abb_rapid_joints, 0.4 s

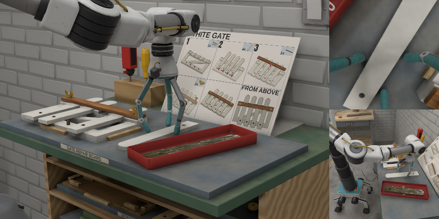R joints 60 28 -61 58 -119 86 105, 644 -184 38, 0 0 -100, -15 99 0, 77, tips 0 -45 199, 39 22 200, -39 23 200. Torso joints 494. Base. Camera -217 -1366 478, 57 78 -26, 80 -60 -3
MoveAbsJ [59.9,28.3,-61.4,57.8,-119.0,86.4,104.9], vmax, fine, tool0;
g_MoveTo 77.3;
Set_thumb [0.0,-44.9,199.4];
Set_index [39.0,22.5,199.5];
Set_middle [-39.0,22.9,199.7];
Set_torso [493.7];
Set_base [0.0,0.0,0.0];

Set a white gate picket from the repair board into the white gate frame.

MoveAbsJ [59.5,28.3,-61.5,57.5,-119.1,85.7,104.6], vmax, fine, tool0;
g_MoveTo 77.9;
Set_index [38.9,22.3,199.6];
Set_middle [-39.3,23.1,199.8];
Set_base [0.2,0.1,0.0];
